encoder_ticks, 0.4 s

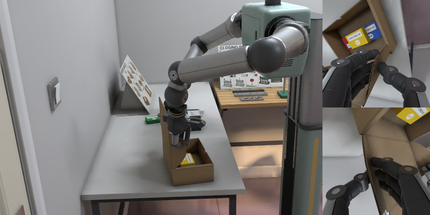R joints 49 53 -84 119 -12 -20 -12, 504 -14 963, 46 71 -53, -72 65 24, 0, tips 0 -11 144, 23 -1 144, 0 4 145, -23 10 146. L joints 98 61 -112 106 -61 19 18, 481 252 990, -7 -40 -92, 46 80 -38, 0, tips 0 10 143, 23 -4 145, 0 -5 145, -23 -7 146. Torso joints 823. Base. Camera 648 1521 1598, -8 -94 -34, -99 10 -6
2607,2647,1091,3398,1914,1823,1912,0,0,-11,144,23,-1,144,0,4,145,-23,10,146,3166,2738,774,3250,1357,2267,2254,0,0,10,143,23,-4,145,0,-5,145,-23,-7,146,823,0,0,2048

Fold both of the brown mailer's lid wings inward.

2465,2570,1072,3450,2239,1574,1744,0,0,12,131,23,-9,139,0,-6,140,-23,-5,139,3136,2828,782,3390,1467,2110,2478,0,0,-12,131,23,8,139,0,6,139,-23,5,141,823,0,0,2048
